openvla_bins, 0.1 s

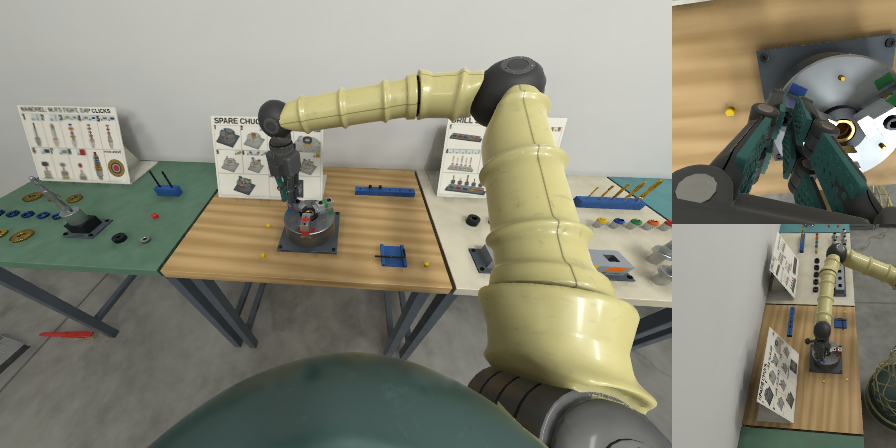R -146 -94 715, 0 70 71, 89 33 -32, 10. Base. Head -15 45. Camera 1427, 0 -71 -71

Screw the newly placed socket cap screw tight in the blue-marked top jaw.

128 128 128 128 102 101 0 128 128 128 128 128
